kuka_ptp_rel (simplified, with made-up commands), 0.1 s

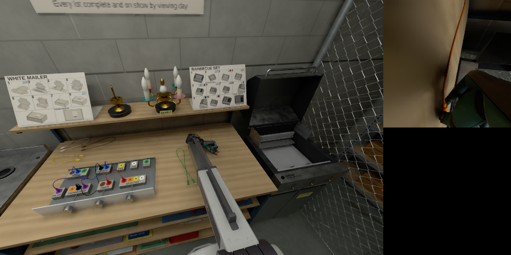R joints 2 74 269 -63 -94 44, 701 -203 10, -68 -47 -56, 54 -84 5, 0, tips 12 40 123, 16 65 123, 7 37 80, -7 29 69, -17 31 61. Torso joints 692. Base. Camera 38 151 825, 77 -18 -61, -23 -97 0

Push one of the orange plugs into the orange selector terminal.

SET_thumb({thumb_x 0.0, thumb_y -2.6, thumb_z -0.1})
SET_index({index_x 0.0, index_y 3.0, index_z 0.1})
